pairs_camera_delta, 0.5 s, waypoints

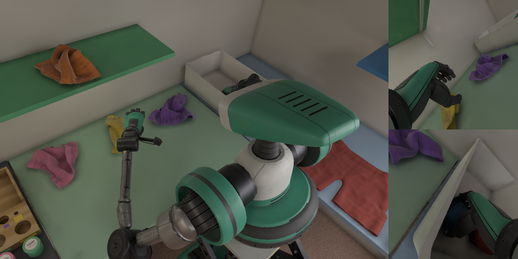R 173 -128 1514, -5 73 68, -66 -54 53, 69, tips 15 5 124, 21 90 125, 4 89 125, -13 89 122, -28 90 109. L -224 -21 1220, -6 15 99, -4 99 -15, 49, tips 15 -15 124, 21 -79 125, 4 -80 125, -13 -80 122, -28 -82 109. Base. Camera 1015, 9 -68 -72

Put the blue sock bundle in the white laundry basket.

R: position x=+0 y=+0 z=+1 rotation rx=-0.1 ry=+0.0 rz=-0.1 grip=+10 thumb thumb_x=+0 thumb_y=-5 thumb_z=+0 index index_x=+0 index_y=+4 index_z=+0 middle middle_x=+0 middle_y=+7 middle_z=+0 ring ring_x=+0 ring_y=+5 ring_z=+0 little little_x=+0 little_y=+5 little_z=-2 | L: position x=+0 y=+0 z=+0 grip=+1 thumb thumb_x=+0 thumb_y=+0 thumb_z=+0 index index_x=+0 index_y=+0 index_z=+0 middle middle_x=+0 middle_y=+0 middle_z=+0 ring ring_x=+0 ring_y=+0 ring_z=+0 little little_x=+0 little_y=+1 little_z=+0 | base forward=+0 left=+0 turn_left=+0.0
